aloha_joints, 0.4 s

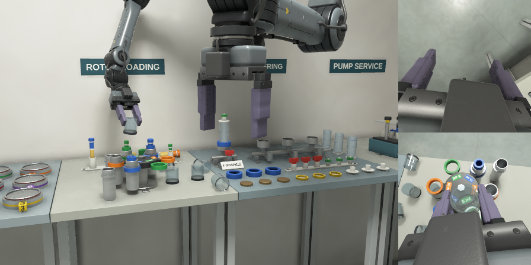R joints -11 73 -52 90 -13 31 10, 229 -360 214, 23 72 -65, 97 -24 9, 45. L joints 13 2 4 87 6 -100 -10, 505 294 301, 0 0 -100, 0 -100 0, 94. Torso joints 756. Base. Camera 957 655 394, -71 -68 -18, -69 72 0
[0.225, 0.035, 0.067, 1.523, 0.110, -1.750, -0.181, 1.00, -0.199, 1.278, -0.907, 1.567, -0.232, 0.549, 0.170, 0.47, 0.756, 0.000, 0.000, 0.000]

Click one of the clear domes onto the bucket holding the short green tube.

[0.225, 0.035, 0.066, 1.523, 0.110, -1.750, -0.180, 1.00, -0.170, 1.197, -0.899, 1.371, -0.267, 0.749, 0.226, 0.36, 0.756, 0.000, 0.000, 0.000]
